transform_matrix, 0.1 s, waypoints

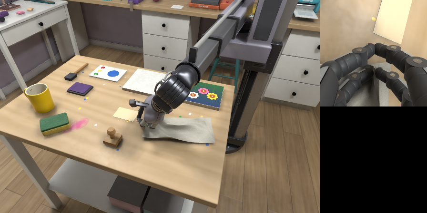R 307 809 792, 49 -27 -83, 29 -85 44, 0, tips 18 -3 148, 18 7 148, -18 8 148, -18 -8 148. Camera 72 1314 1340, 24 -71 -66, -94 -33 1
matrix: 0.823 0.287 0.491 0.307 0.455 -0.849 -0.267 0.809 0.340 0.443 -0.829 0.792; gripper: 0.000; thumb: 0.018 -0.003 0.148; index: 0.018 0.007 0.148; middle: -0.018 0.008 0.148; ring: -0.018 -0.008 0.148

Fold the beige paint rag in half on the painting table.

matrix: 0.857 0.299 0.421 0.311 0.448 -0.836 -0.318 0.805 0.257 0.461 -0.849 0.787; thumb: 0.018 0.007 0.143; index: 0.018 -0.009 0.140; middle: -0.018 -0.008 0.140; ring: -0.018 0.008 0.140
